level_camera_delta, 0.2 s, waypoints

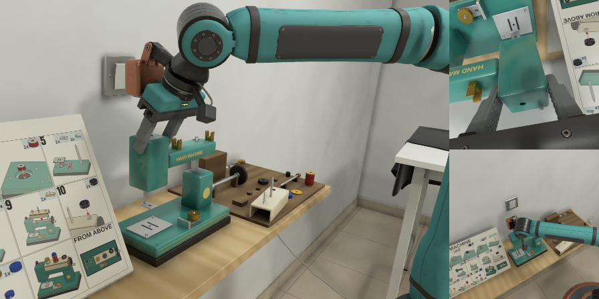R -120 184 679, -39 88 27, -57 0 -82, 56. Base. Camera 405, 2 27 96, 100 -7 0

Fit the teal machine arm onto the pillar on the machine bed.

R501527500501500500489 B500500500
